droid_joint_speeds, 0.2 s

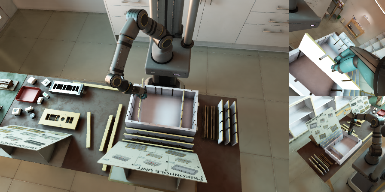R joints 52 29 33 96 19 78 -120, 416 -74 165, -4 3 -100, -6 100 3, 0, tips 12 33 104, 17 45 105, 3 46 105. Torso joints 543. Base. Camera 877 96 1079, -45 -15 -88, -17 98 -8

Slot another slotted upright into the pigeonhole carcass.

[0.03, -0.09, -0.01, 0.12, 0.07, -0.14, 0.05, 1.00, 0.000, 0.000, 0.000, 0.000, 0.000, 0.000, 0.000, 0.000, 0.000, 0.000, 0.000, 0.000, 0.00]
